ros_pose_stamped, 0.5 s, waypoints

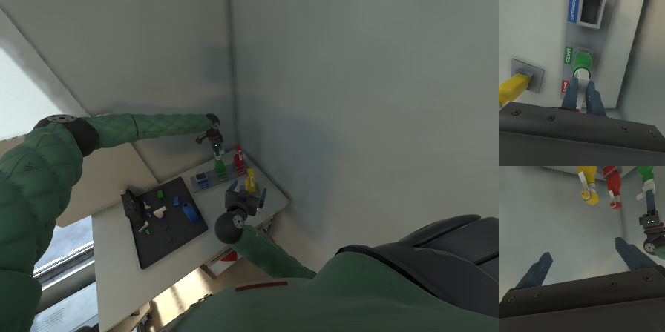R 491 -132 348, 77 -52 -36, 56 83 0, 110. L 868 -44 214, 0 0 -100, 99 10 0, 15. Base. Camera 138 -23 902, 63 -19 -75, -29 -96 0
right_pose: {position: {x: 0.4911, y: -0.1316, z: 0.3483}, orientation: {x: 0.242, y: 0.787, z: -0.165, w: 0.543}}
right_gripper: {position: 0.1100}
left_pose: {position: {x: 0.8684, y: -0.0437, z: 0.2142}, orientation: {x: -0.669, y: -0.743, z: 0.002, w: 0.002}}
left_gripper: {position: 0.0149}
base: {forward: 0.0000, left: 0.0000, turn_left: 0.000}

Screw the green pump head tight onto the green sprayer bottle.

right_pose: {position: {x: 0.4912, y: -0.1314, z: 0.3481}, orientation: {x: 0.241, y: 0.787, z: -0.166, w: 0.543}}
left_pose: {position: {x: 0.8678, y: -0.0433, z: 0.2134}, orientation: {x: -0.955, y: -0.297, z: -0.001, w: 0.002}}
left_gripper: {position: 0.0099}
